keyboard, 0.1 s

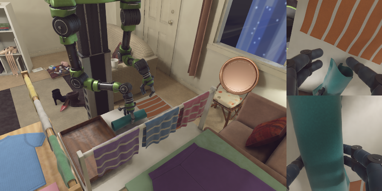R -64 916 968, -7 99 12, -53 -14 84, 56, tips 0 -54 145, 12 19 147, -12 19 147. L 70 821 1133, 1 100 -1, 81 -1 -59, 40, tips 0 29 145, 12 -28 147, -12 -28 147. Base. Camera 1004, 3 59 80, 100 -5 0

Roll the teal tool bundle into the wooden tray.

R> x15
